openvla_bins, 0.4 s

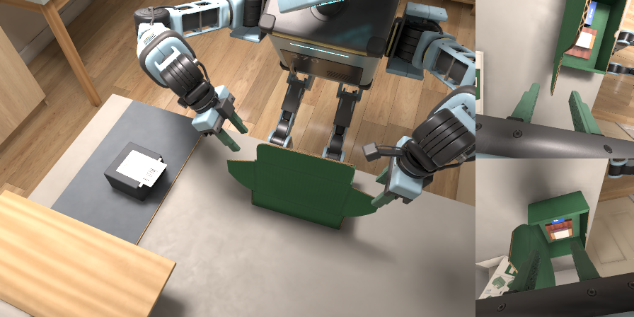R 1 -50 928, 57 60 55, 34 -79 51, 46. L 293 66 791, -15 47 87, 34 -80 50, 46. Base. Camera 941, -5 -56 -83

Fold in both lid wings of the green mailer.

94 152 105 126 137 122 107 128 128 128 128 128 128 106 128 128 128
